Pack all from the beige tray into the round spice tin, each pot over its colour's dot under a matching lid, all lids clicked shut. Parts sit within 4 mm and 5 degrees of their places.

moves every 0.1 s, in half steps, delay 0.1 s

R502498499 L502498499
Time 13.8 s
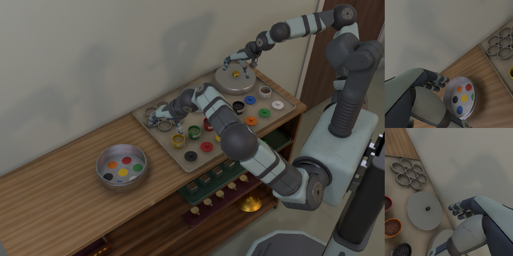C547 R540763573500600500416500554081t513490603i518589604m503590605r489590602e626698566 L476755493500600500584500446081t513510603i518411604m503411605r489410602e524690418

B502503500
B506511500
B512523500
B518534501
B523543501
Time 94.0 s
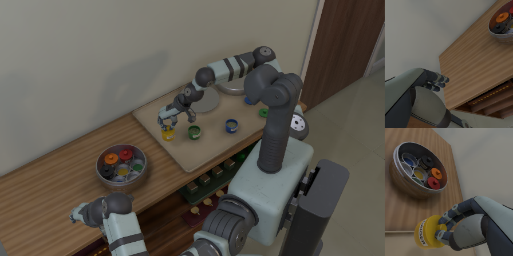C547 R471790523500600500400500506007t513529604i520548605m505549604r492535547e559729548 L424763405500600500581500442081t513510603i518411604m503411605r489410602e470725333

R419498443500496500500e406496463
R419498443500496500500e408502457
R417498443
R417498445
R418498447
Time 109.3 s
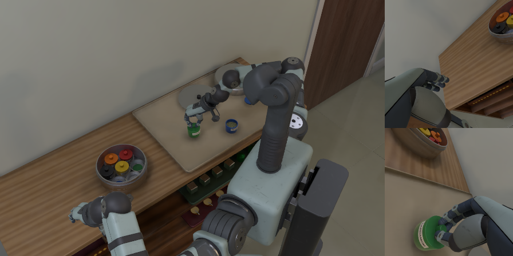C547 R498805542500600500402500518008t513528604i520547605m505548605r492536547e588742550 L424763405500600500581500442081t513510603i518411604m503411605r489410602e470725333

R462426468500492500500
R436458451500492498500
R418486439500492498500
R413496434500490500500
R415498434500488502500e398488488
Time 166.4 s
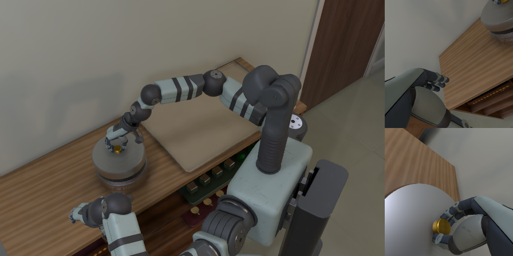C547 R429786496500600500400500501022t514522604i521557606m505556605r491536547e515734522 L424763405500600500581500442081t513510603i518411604m503411605r489410602e470725333

R505528503
R506532501
R506526501
R506524501
R504520501
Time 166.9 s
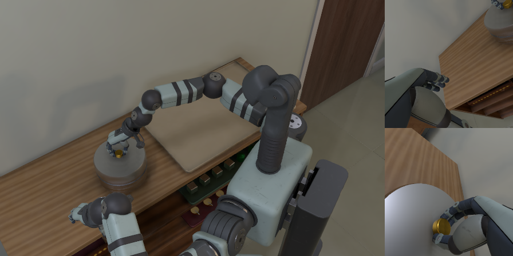C547 R430794496500600500400500501022t514522604i521557606m505556605r491536547e516737523 L424763405500600500581500442081t513510603i518411604m503411605r489410602e470726333

R502520500
R502520500
R504522501
R504528501
R504528501e496524499
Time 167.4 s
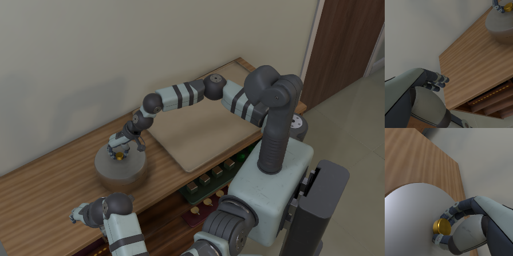C547 R430797496498600500400498501022t513522604i521556605m505555604r491536547e516739524 L424763405500600500581500442081t513510603i518411604m503411605r489410602e470725333

Re496522499
hold
hold
R503512503
R503500503
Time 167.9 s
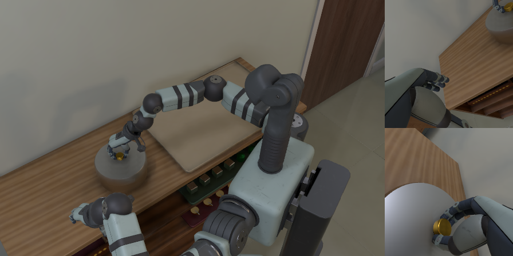C547 R430797496499600500400499501022t513521604i521556605m505555604r491536547e515741524 L424763405500600500581500442081t513510603i518411604m503411605r489410602e470725333

R504494501
R504490501
hold
hold
hold
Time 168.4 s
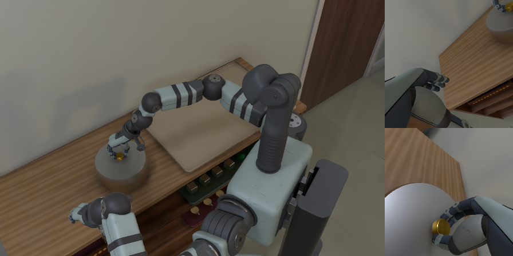C547 R430797496500600500400500501022t514522604i521556605m505555604r491536547e516740523 L424763405500600500581500442081t513510603i518411604m503411605r489410602e470725333

R502492500
R502494500t501517495i498492497m500493497
R502498500t500506499i499497499m500498499
R502500500t500499500i500501500m500501500
hold
R504498501i500501500m500501500
R504488501t500500499i500501500m500501500
R504474501t500499500i500502500m500502500
R506456499t500495500i500505500m500506500r500499502
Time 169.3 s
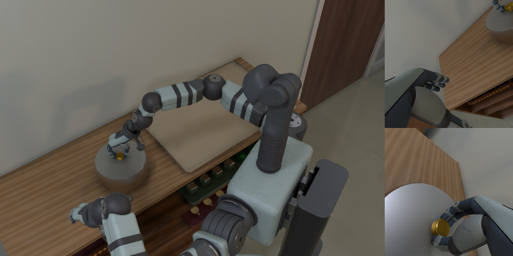C547 R430796496500600500400500501026t514519604i521558605m505557605r491536547e516739523 L424763405500600500581500442081t513510603i518411604m503411605r489410602e470725333

R513442499t499492500i500508500m500509500r500499504
R534434496t499490500i499510500m500512500r501498505
R559432494t499489500i499511500m500512500r501499505
R582444491t500490500i499510500m500510500r500499504
R597464489t500494500r500500503e551466537
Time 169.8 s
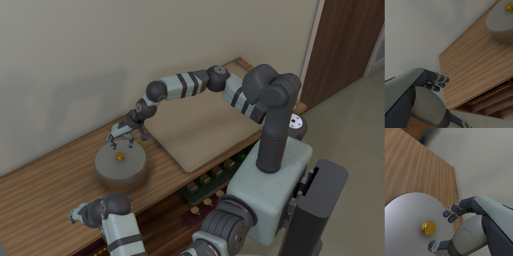C547 R436781495499600500400499501047t513509604i520569605m505569605r492534552e520730526 L424763405500600500581500442081t513510603i518411604m503411605r489410602e470725333

R602474488t500497500r500500502e558454533
R599476489e560444525
R583480489e549456518
R562486492e536470511
R534494496
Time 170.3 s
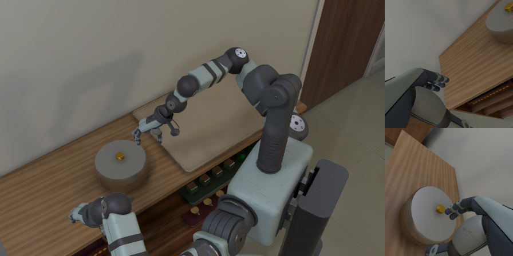C547 R460773492499600500400499501060t512503604i520575605m505575605r492534555e535719535 L424763405500600500581500442081t513510603i518411604m503411605r489410602e470725333

R513498499
hold
hold
R504498501
hold
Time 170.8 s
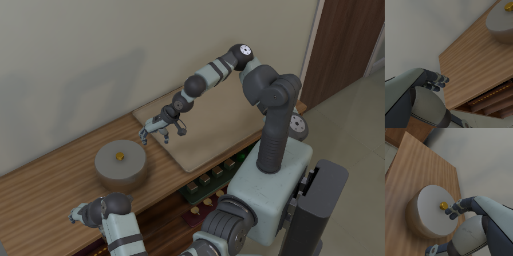C547 R464772491500600500400500501060t512503604i520575605m505575605r492534555e537717535 L424763405500600500581500442081t513510603i518411604m503411605r489410602e470725333

hold
hold
hold
hold
hold
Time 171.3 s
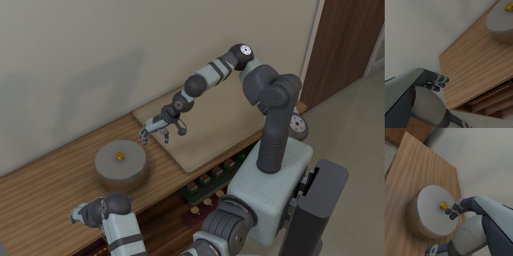C547 R464772491500600500400500501060t512503604i520575605m505575605r492534555e537717535 L424763405500600500581500442081t513510603i518411604m503411605r489410602e470725333

hold
hold
hold
hold
hold
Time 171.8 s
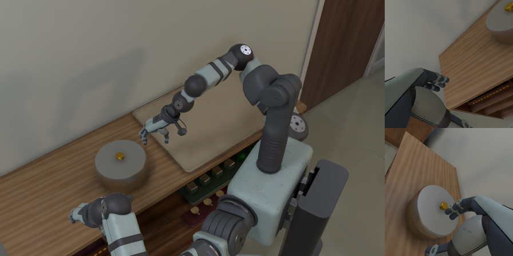C547 R464772491500600500400500501060t512503604i520575605m505575605r492534555e537717535 L424763405500600500581500442081t513510603i518411604m503411605r489410602e470725333

done
